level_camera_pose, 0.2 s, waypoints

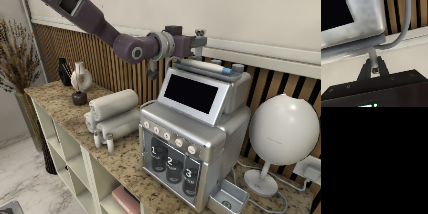R 119 89 599, 72 2 69, -69 0 72, 22. Camera 504, 1 47 88, 100 -2 0
R530522400572502569431500572022

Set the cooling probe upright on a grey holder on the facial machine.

R529523400572503569431500572001
